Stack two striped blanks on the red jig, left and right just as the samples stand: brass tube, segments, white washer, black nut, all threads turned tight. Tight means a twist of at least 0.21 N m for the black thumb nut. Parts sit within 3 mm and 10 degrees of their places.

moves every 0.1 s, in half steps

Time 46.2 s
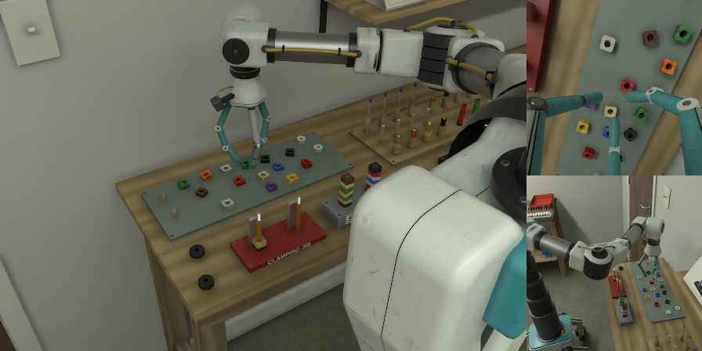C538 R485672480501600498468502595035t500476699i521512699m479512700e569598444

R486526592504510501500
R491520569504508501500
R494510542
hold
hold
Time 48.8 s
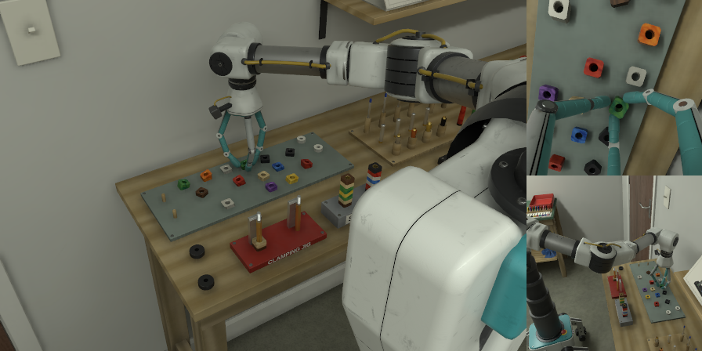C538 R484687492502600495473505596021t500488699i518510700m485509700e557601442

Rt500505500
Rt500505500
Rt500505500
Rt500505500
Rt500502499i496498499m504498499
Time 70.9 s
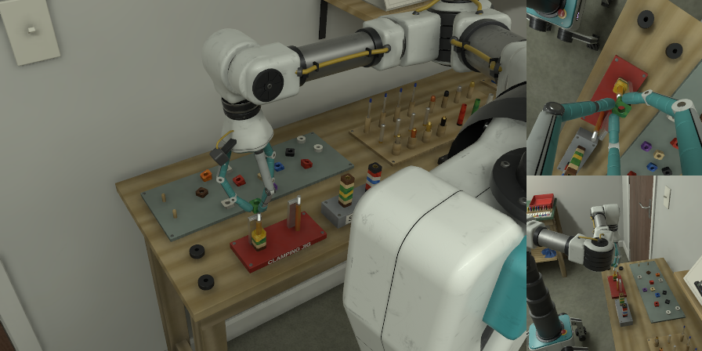C538 R492660426512599502450504586015t500495699i517509700m485508699e572587447

hold
R499498496
R501500496
R503502490
R505506490501498502500
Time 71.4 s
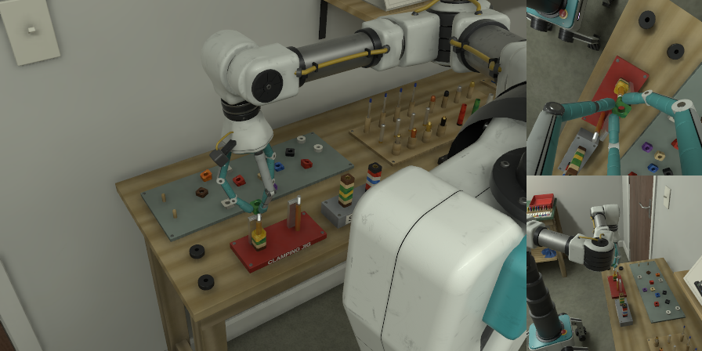C538 R492661426512599502450505586015t500495699i517509700m485508699e572587447

R505512490
R504516492
R501520496
R499524498
R499528498
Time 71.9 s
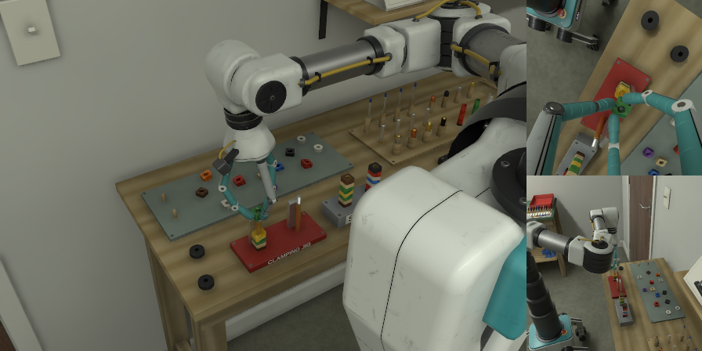C538 R493665425512599502449504586015t500495699i517509700m485508699e573589447

R501530496
R501528496
R499528498
R499530498m504500499
R499532498
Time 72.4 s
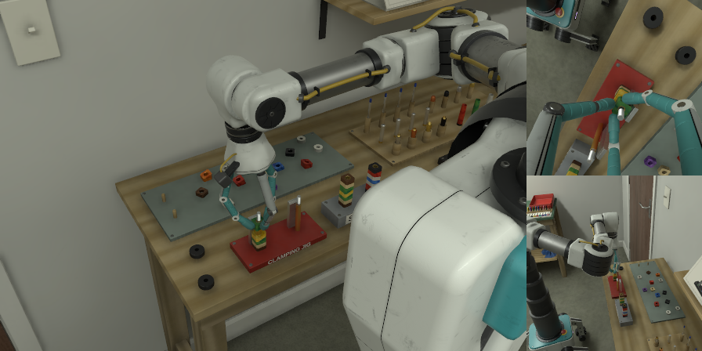C538 R493671425512599502449504586015t500495699i517509700m485509699e573592446

R499530496
R499522496e506504500
hold
hold
hold
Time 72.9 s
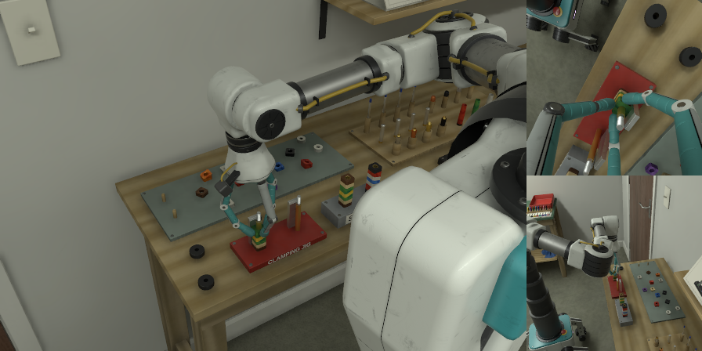C538 R493675425511599502449504586015t500495699i516509700m485509699e572594446

hold
R501498497i497499499m503499499
R501498496i499500500m501500500
Rt500499500i501500500m499500500
R502498495t500498500i501501500m499501500
R502494495t500497500i502501500m498501500
R502488495t500497500m498502500
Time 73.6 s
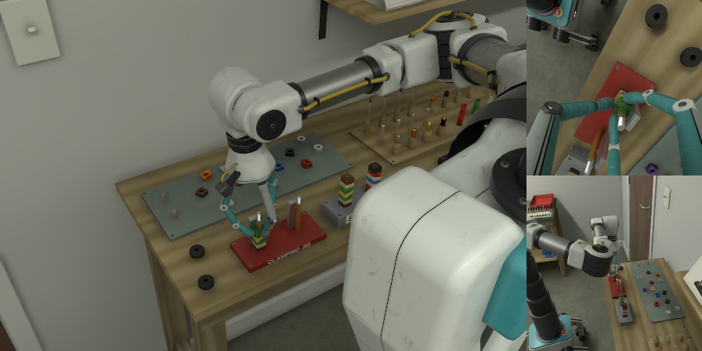C538 R493675425512599502449504586019t500493699i518510700m483510700e573594446

R501468496t500492500i504503500m495503500
R499448498t500484500i507504500m492505500
R498422507500506500500t500487500i505503500m495503500
R500412519500514500500i501501500m499501500
R501430557501538502500i498499499m502499500
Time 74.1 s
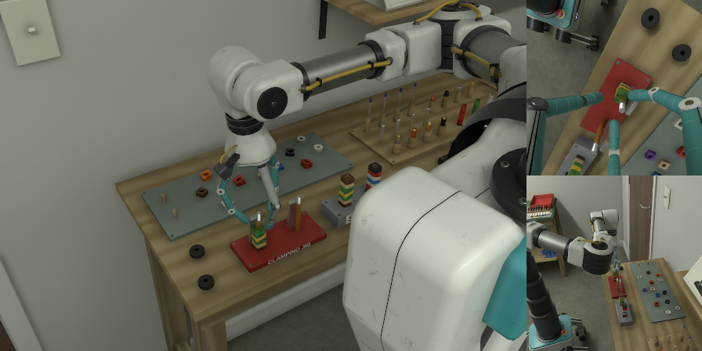C538 R493665426511599502451504587040t500477699i525514700m476514700e573589447

R501464593499562504500i497498499m503498500
R503498622500580506500i497498500m503498500
R503520635501590508500e535502498
R503534635503592508500e531504498
R504542632505592507500e522510496
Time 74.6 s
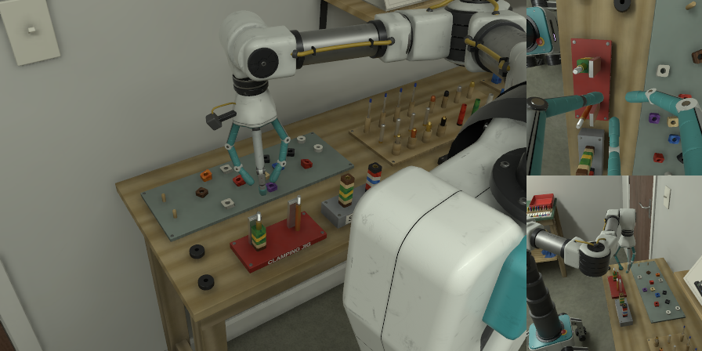C538 R493663448507600497500503600035t500476699i521512700m479512700e579587447

R504548630506592506500
R503550628508592506500
R504548624508588506500
R504544613508580506500
R503536592508566504500
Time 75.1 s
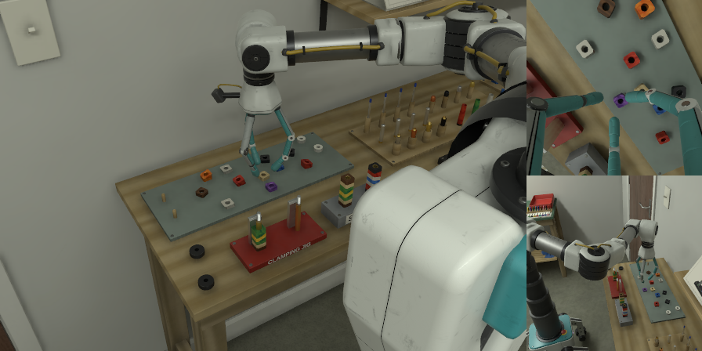C538 R493673473502600497558501581034t500476699i521512700m480512700e579591446

R502526571507552502500
R500516542504532501500
hold
R500500506503506501500
hold
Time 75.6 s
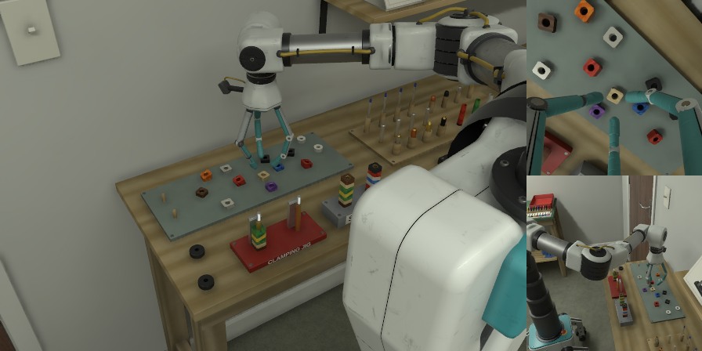C538 R493677483501600499575500566034t500476699i521512700m480512700e576593446

hold
hold
R497512492499502503500
R494526489496502506500
R494540489494504506500
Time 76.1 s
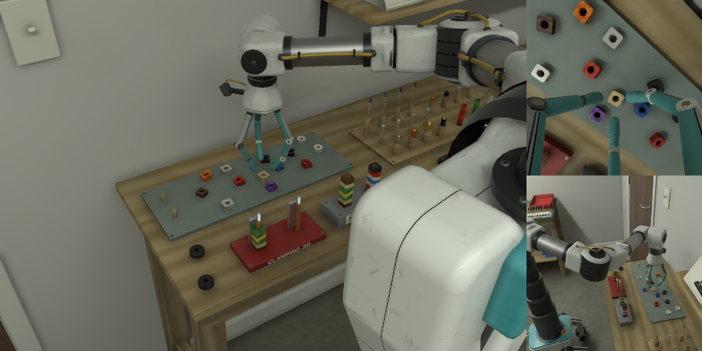C538 R493680483499600498576502565034t500476699i521512700m480512700e577594445

R493542492e496516495
R495540493497502503500
R498530494
R499520496
hold
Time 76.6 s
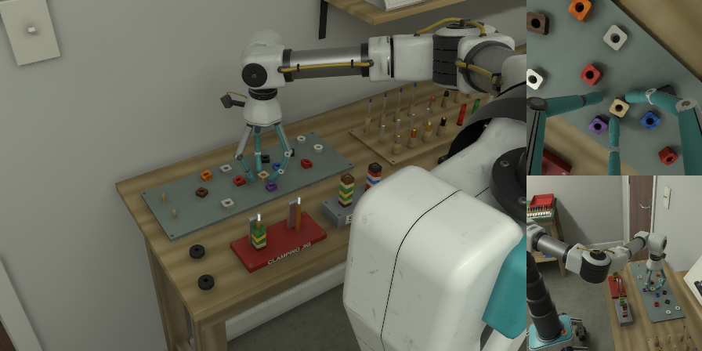C538 R492687482497600496577505564034t500476699i521512700m480512700e576597445

hold
hold
Rt500502500i498498500m502498500
Rt500505500i496497500m504497500
Rm504498500
R501498496t500505500i496498500m505498500
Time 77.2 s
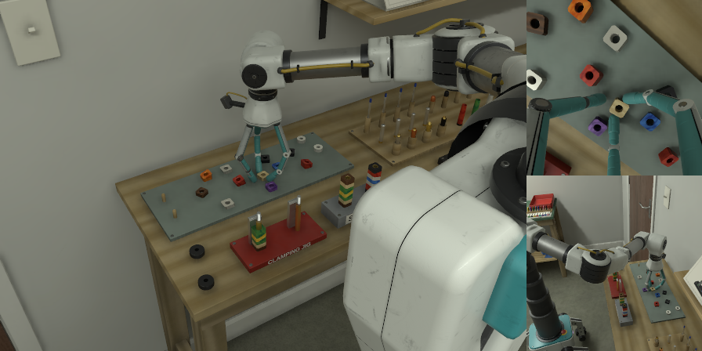C538 R492687482497600497577505564026t500481699i517510699m483509700e576597445

Rt500505500i496498500m505498500
Rt500505500i499500500m501500500
Rt500505500
Rt500505500
Rt500505500
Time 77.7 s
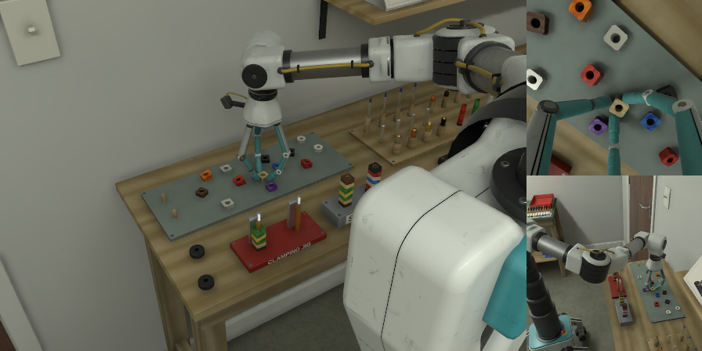C538 R492687482497600496577505564019t500490699i517510700m484509700e576597445

Rt500505500
Rt500505500
Rt500501499i496498499m504498499
R499496498
R499482496t500501499i495497499m505497499
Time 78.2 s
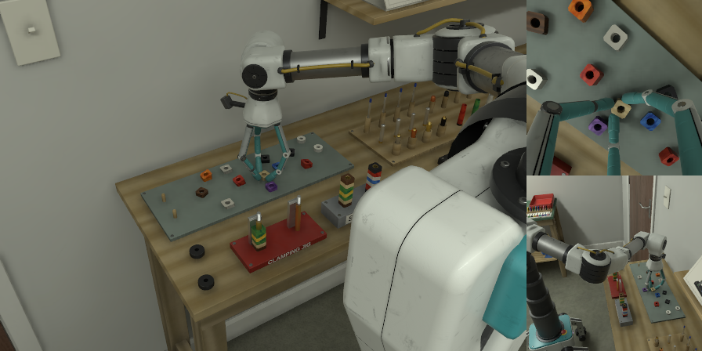C538 R492687482497600496577505564016t500493699i517509699m485508700e576597445

R499462492501498502500
R500442475501484502500
R500430451500466500500t500501500i496499499
R500430422500444500500
R498434399499426498500e527468505
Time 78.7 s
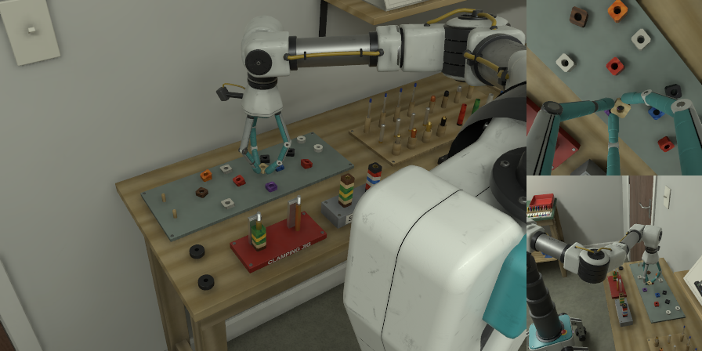C538 R492676474497600496563505578015t500494699i517508700m485508700e580594445

R500438386499416498500
R500440379499410498500
R499442377499410498500
R498444375500410500500
R500454373498410501500m505499499
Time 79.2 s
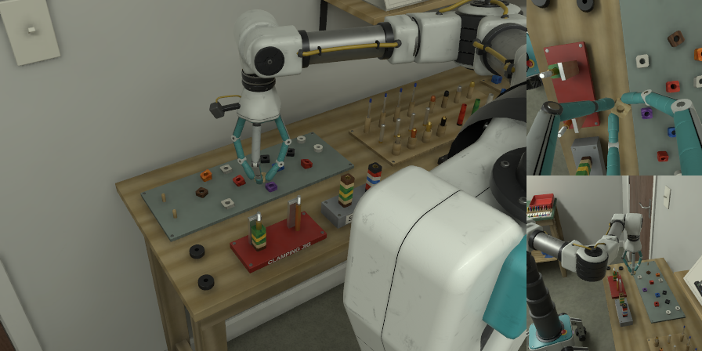C538 R492665451500600496507504600015t500494699i517508700m485508700e583589446

R500466373497410499500
R500480379499416498500
R498492393499426498500e482496502
R499498413499444498500
R501500436498460501500
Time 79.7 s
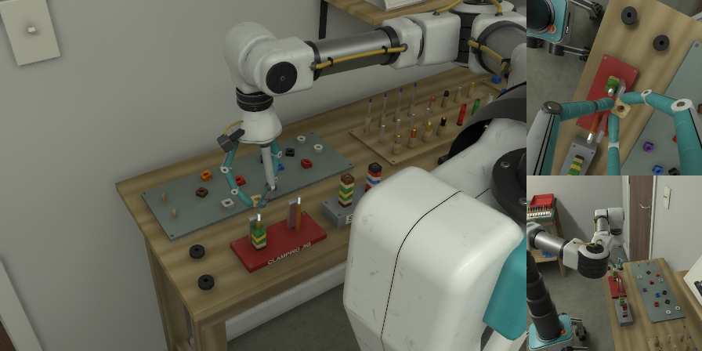C538 R492662429502600497456504590015t500494699i517508700m485508700e581588447

R501500461498476501500
R501500478
hold
hold
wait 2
R502502495499498498500
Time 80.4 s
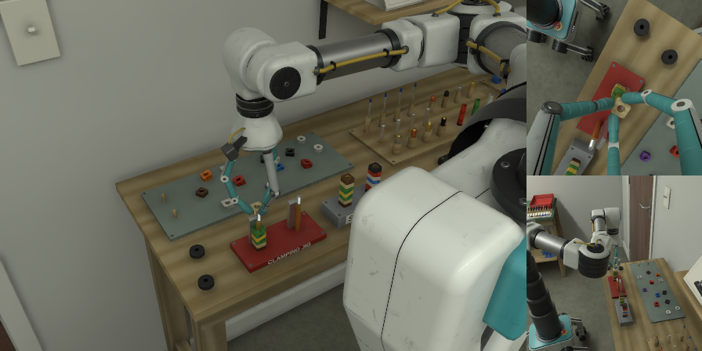C538 R492662426502600496449505586015t500494699i517508700m485508700e580588447

R504506494
R504512494
R502518495
R501526496
R499532498
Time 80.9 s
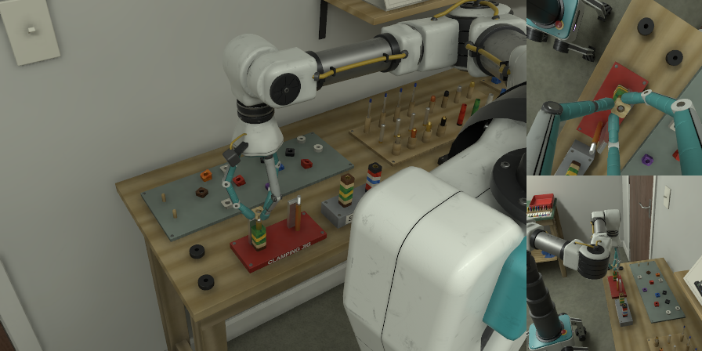C538 R493665425503600496449505586015t500494699i517508700m485508700e580590446

R499532498
R501530497
R501528496
R501524496
R499516496
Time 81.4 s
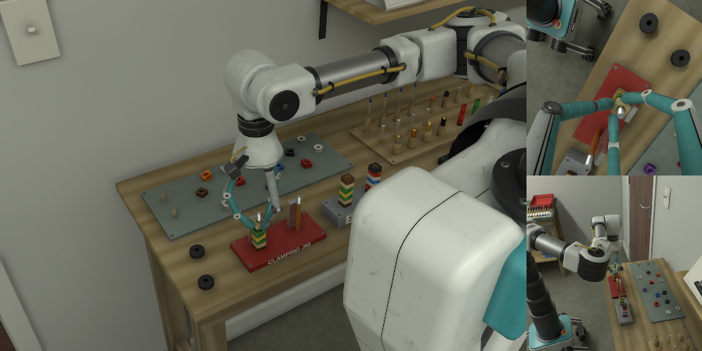C538 R493671425503600495449506586015t500494699i517508700m485508700e580593446

R499508498
hold
hold
hold
Ri497500499m503499499
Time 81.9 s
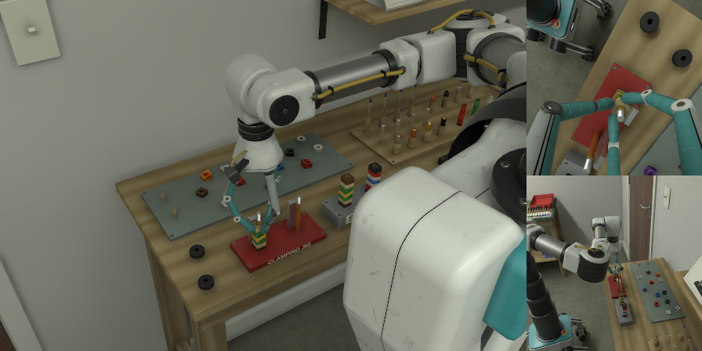C538 R493673426503600496449505586015t500494699i517508700m485508700e580593445

R501498496i499500500m501500500
Rt500499500i501500500m499500500
R502496493t500498500i501501500m499501500
R502492495t500497500i502501500m498501500
R501482496t500497500i502501500m498502500
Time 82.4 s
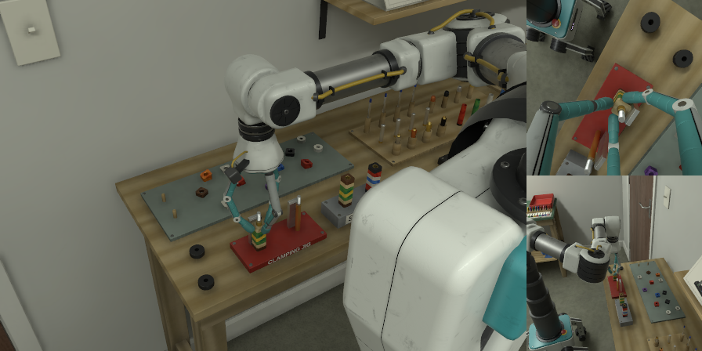C538 R493673425503600496449505586019t500492699i518509700m483509700e580593445

R501462496t500492500i504503500m496503500
R496440499500498500500t500486501i507505500m494504500
R481432519500492500500i504503500m496503500
R463438545501486502500t500494500i500501499m500501499
R441464574503478501500i497499500e458474506
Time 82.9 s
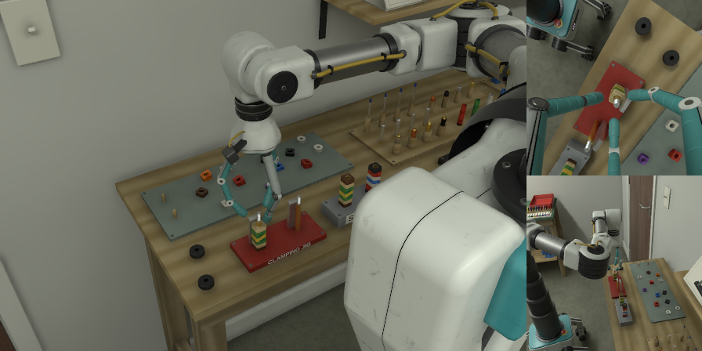C538 R491663428503600496446505584038t500477700i524513700m478513700e579589447

R427494594503474501500i497498500m501499500e442486504
R418522603503470501500i498499500e434498500
R415538607503468503500
R415548609506466504500
R417550606506466504500
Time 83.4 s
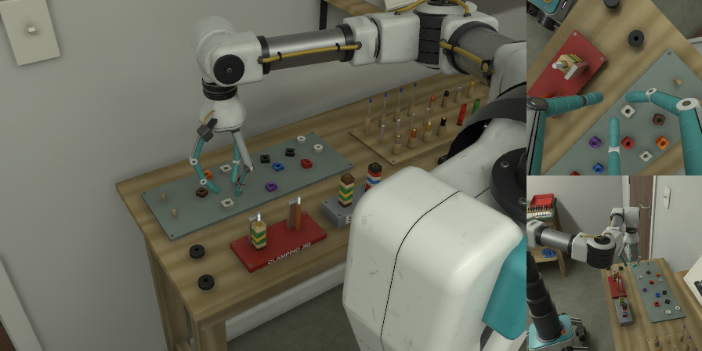C538 R475666448502600497430504571035t500477699i521512699m479512700e565588446

R422552602506468504500
R426548596506470504500
R439540579506476504500
R454530561503480503500e439506483
R473518537
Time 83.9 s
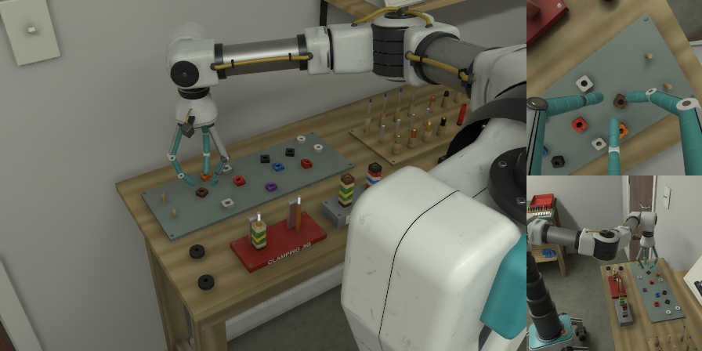C538 R461676467501600499418501557035t500477699i521512699m479512700e549592443

R485508518
R495500504503498501500
hold
hold
hold
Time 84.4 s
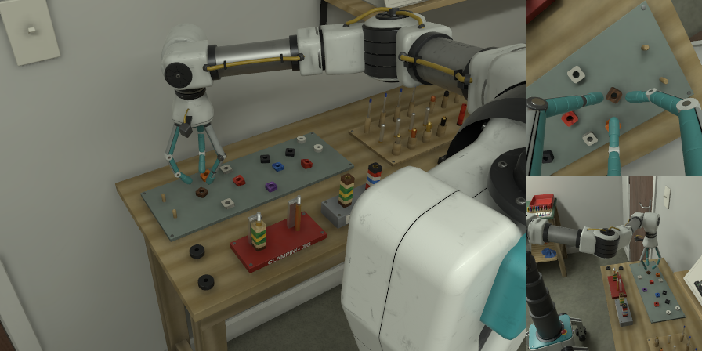C538 R459677469500600500416500554035t500477699i521512699m479512700e547591442

R502512495499500498500
R506528494496500495500
R507540491495500493500
R507544491495500493500
R506540494
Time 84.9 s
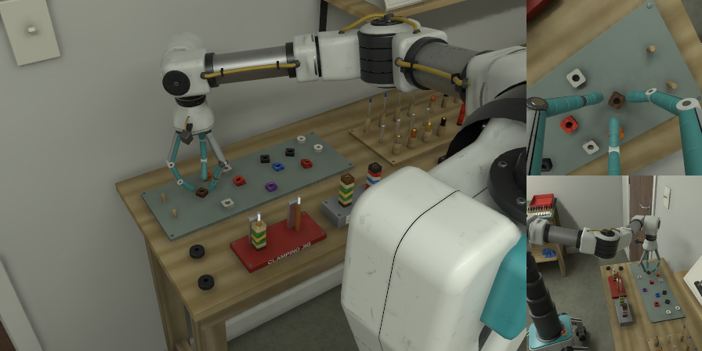C538 R460682468503600498416504554035t500477699i521512699m479512700e545594441

R502532495
R501518497
hold
R501502497
hold
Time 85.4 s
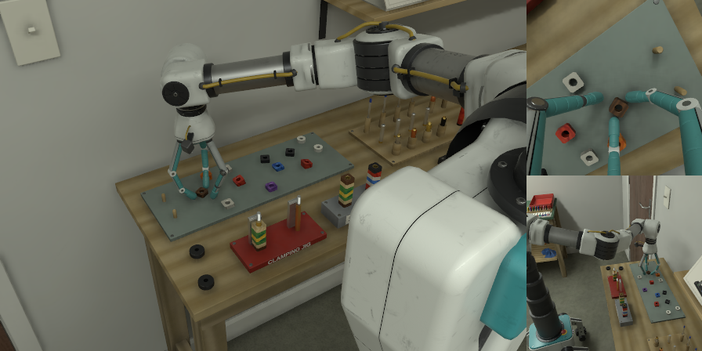C538 R461687468504600497416505554035t500477699i521512699m479512700e544596440

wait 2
Rt500502500i498499500m503499500
Rt500505500i496498500m505497500
Ri496498500
Rt500505500i496498500m505497500
Rt500505500i496498500m505497500
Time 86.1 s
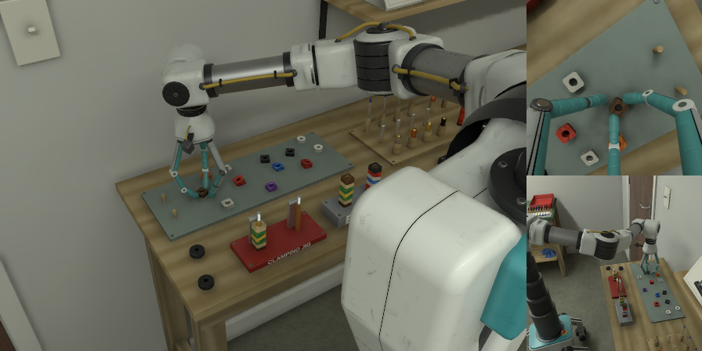C538 R461687468504600497416505554024t500483699i517510700m484509700e544596440

Rt500505500i500499500m501500500
Rt500505500i501500500
Rt500505500i500501499
Rt500505500i499501500
Rt500505500i499500500
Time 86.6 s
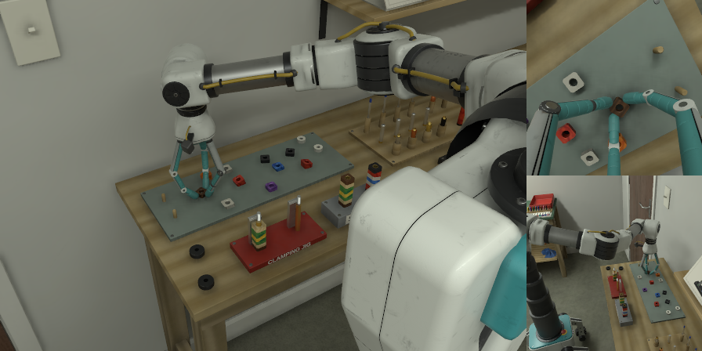C538 R461687468504600497416505554018t500491699i518510700m484509700e544596440

Rt500505500
Rt500505500
Rt500501499i496498499m504498499
Rt500500499
R499494498t500501499i496497499m505498499
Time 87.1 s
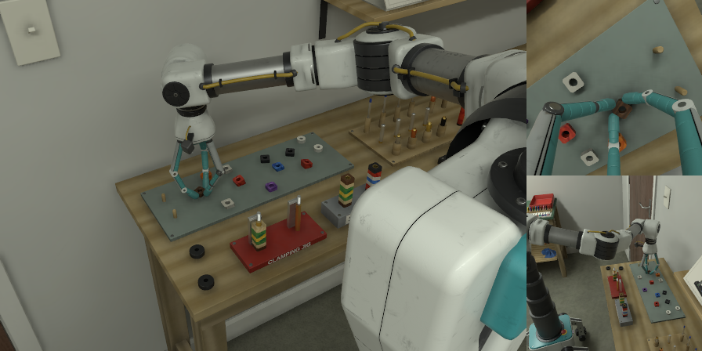C538 R461687468504600497416505554015t500495699i517509699m485508700e544596440

R501478496i496498499
R504458492
R518436472500508500500t500501500
R535426449500516500500e557468524
R554424426500524500500e582468528
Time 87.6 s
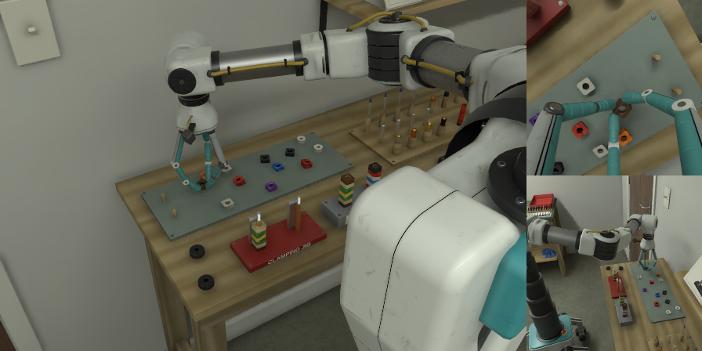C538 R464678464504600497419505558014t500496699i517509699m485508700e548593442

R567428408500530500500
R576434397499532498500m504498499
R576434392499534498500
R580438389499534498500
R580448389497534499500m504499499
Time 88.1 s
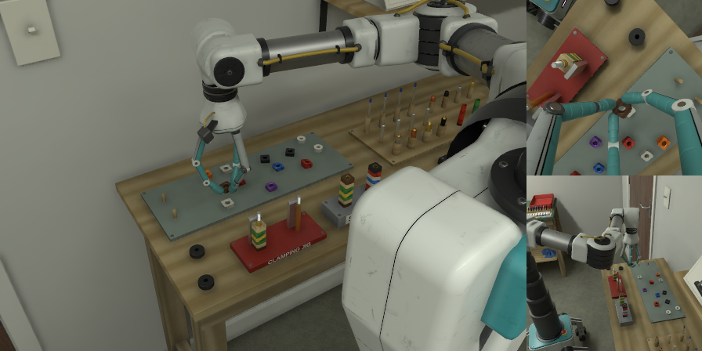C538 R479665444503600497434504575014t500496699i517509699m485507700e567589447

R577464394497532499500e575490503
R572480403497530499500
R557492420499524498500
R542500438499518498500
R525500462
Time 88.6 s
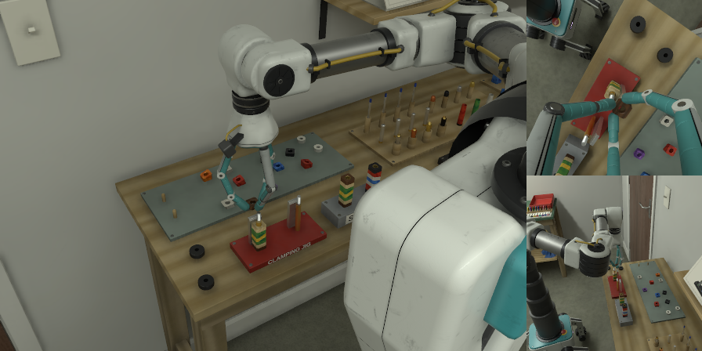C538 R491662428502600497448504585014t500496699i517509699m485507700e579588447

hold
hold
Ri496499499
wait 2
R502500493498498501500
R505504490498496501500
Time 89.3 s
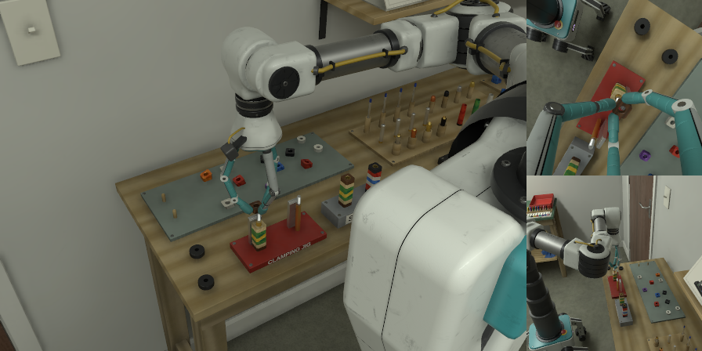C538 R492662426503600496449505586014t500496699i517509699m485507700e580588447

R507510489
R506518492498498501500
R502526495
R501532497
R501534497
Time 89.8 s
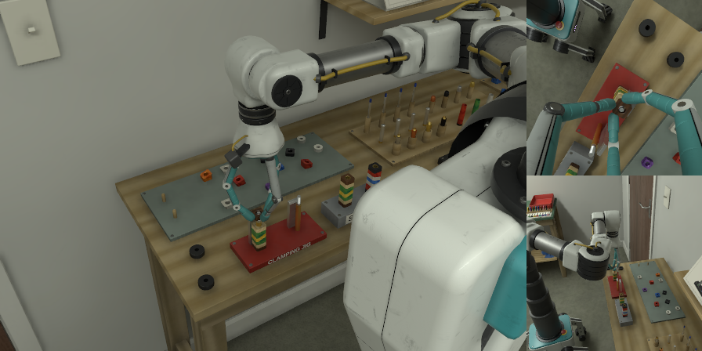C538 R493666425503600495448506585014t500496699i517509699m485507700e581590446

R499530496
R499520496
hold
Rm505500499
hold
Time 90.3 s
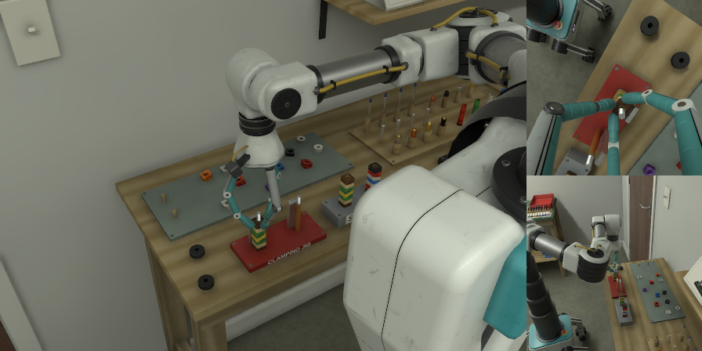C538 R493670425502600495448506585014t500496699i517509699m485508700e581593446

hold
Ri498499500m502499500
R501498496t500499500i499500500m500499500
Ri501500500m499500500
R502498495t500498500i502501500m499501500
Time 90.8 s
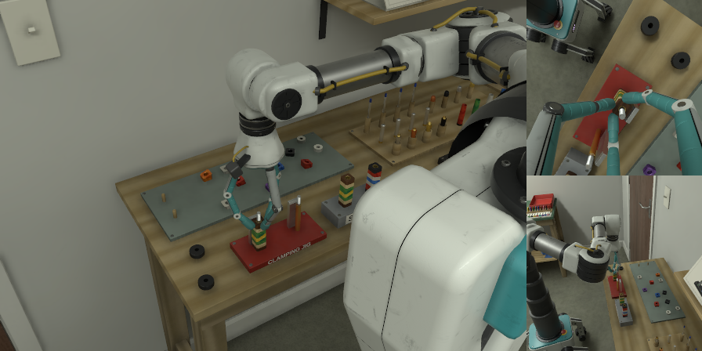C538 R493670425502600495448506585015t500495699i517509700m484508700e581593446

R502496495t500497500m498502500
R501490496t500497500i503502500m498502500
R501474496t500486500i507504499m494504499
R500456500t500484500i507505499m494504499
R504442518500504500500i503503500m496503500
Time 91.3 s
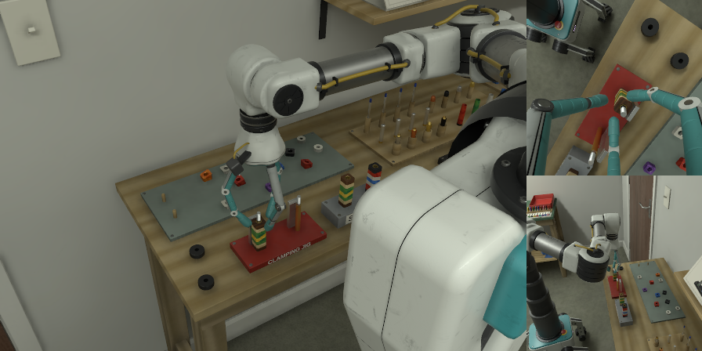C538 R493667424502600495448506585035t500480699i525513699m478512699e581591446

R509440543503510501500i499500500m501500500
R517456577503518501500i497498500e535466503
R522480605503526501500i497498500
R526500620502530499500i497498500
R526514629502532499500
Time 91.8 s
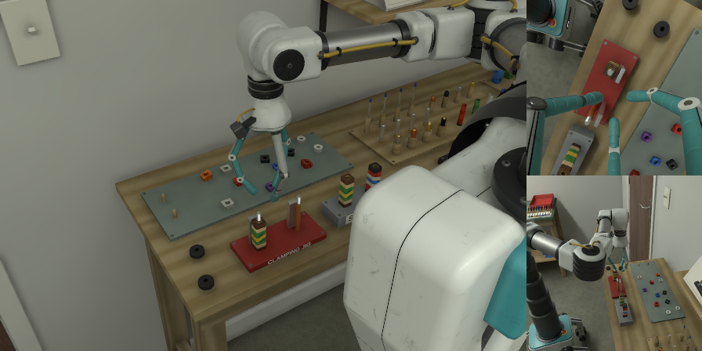C538 R496661440501600495458505591036t500476699i522512699m479512699e587586446

R527522630504532501500
R527528630504532501500
R528530628504532501500
R528530628504530501500
R526532629504532501500e496506499
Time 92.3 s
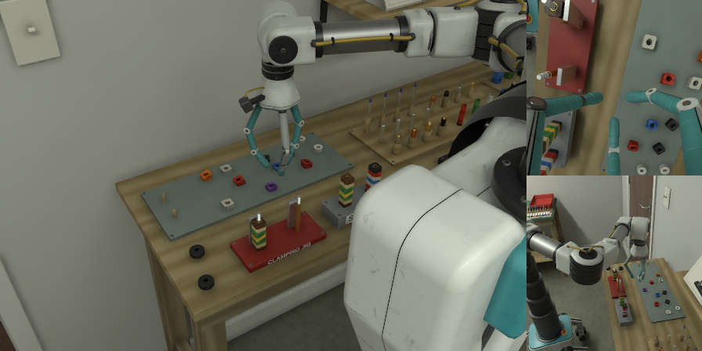C538 R502666466500600496479504598035t500476699i521512699m479512699e590587445

R526532629504532501500e486502503
R526532629504532501500
R526532627504530501500
R526530620506530498500
R524528610506528498500
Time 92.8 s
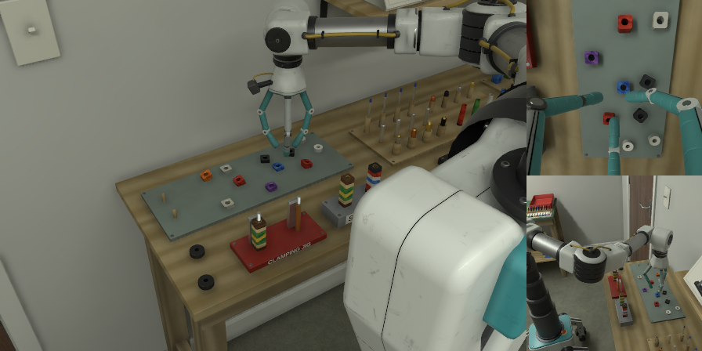C538 R507673493500600498501502600035t500476699i521512699m479512699e585588446

R519522591504522499500
R516516569504518501500
R510508541
hold
hold
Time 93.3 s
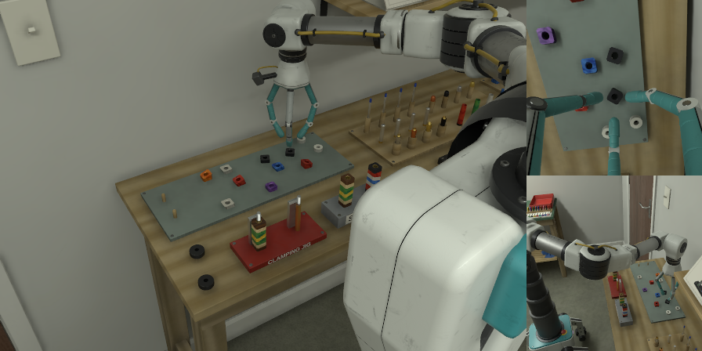C538 R510677506500600499512501599035t500476699i521512699m479512699e579590446

hold
hold
R500512494496500499500
R500526487494500500500
R499538485492500501500
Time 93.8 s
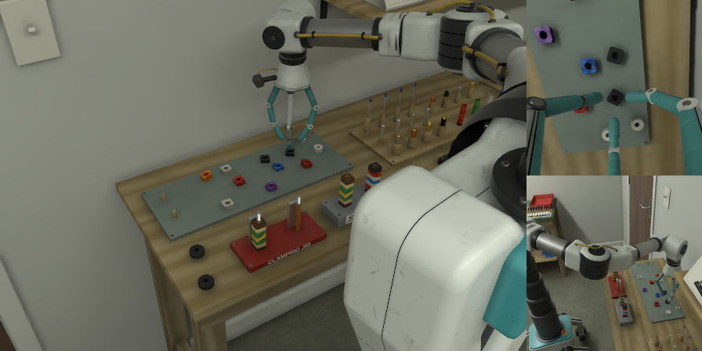C538 R510680506500600498513502599035t500476699i521512699m479512699e578591446

R498542488492500501500
R499536490
R499532492
hold
R501508497
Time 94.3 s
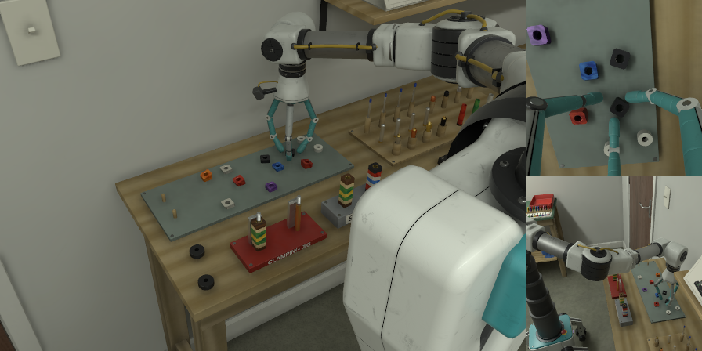C538 R510687504500600494513506599035t500476699i521512699m479512699e576594445

hold
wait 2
Rt500501500i498499500m502499500
Rt500504500i496498500m504498500
Rm504498500
Rt500504500i496498500m504498500
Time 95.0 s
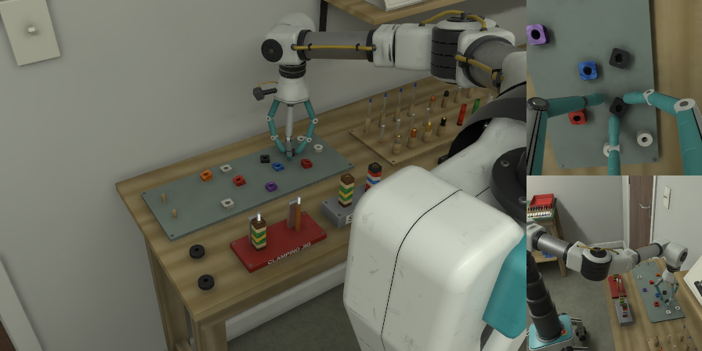C538 R510687505500600495513505599028t500480699i518510699m482510699e575595445

Rt500504500i496498500m504498500
Rm504498500
Rt500504500i501501500m499500500
Rt500503501m499501500
Rt500504501
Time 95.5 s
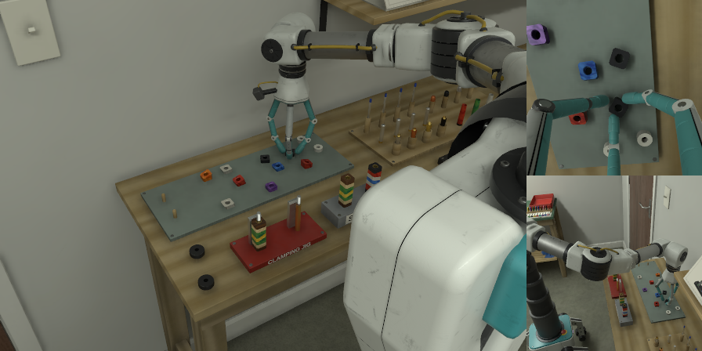C538 R510687505500600495513505599023t500485699i517510699m483509700e575595445

Rt500504500
Rt500506500
Rt500506500
Rt500505500
Rt500502500m501500500
